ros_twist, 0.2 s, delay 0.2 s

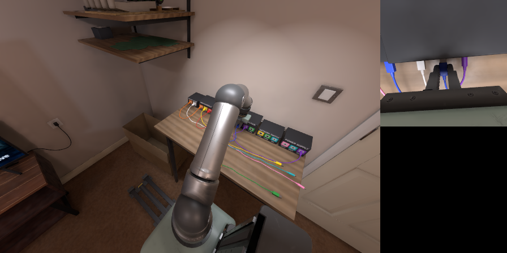R 115 -654 45, 0 -18 -98, -100 2 0, 15. Base. Camera -17 85 684, 44 -56 -70, -79 -61 0

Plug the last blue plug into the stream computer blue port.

twist: {linear: {x: -0.001, y: -0.026, z: -0.003}, angular: {x: -0.06, y: 0.01, z: -0.01}}
gripper: {position: 0.000}
cmd_vel: {linear: {x: 0.000, y: 0.000}, angular: {z: 0.00}}
